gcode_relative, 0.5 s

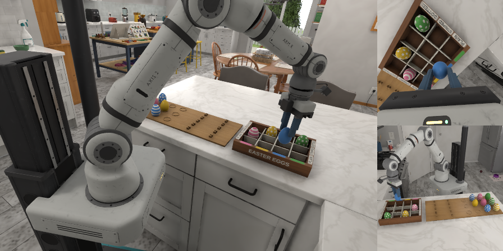R 583 246 127, 0 0 -100, 37 -93 0, 36. Base. Camera 322 -434 475, -11 87 -48, 99 15 6

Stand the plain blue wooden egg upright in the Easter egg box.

G91 G1 X1.6 Y0.3 Z-30.7 A0.0 B0.0 C0.0 S33.9
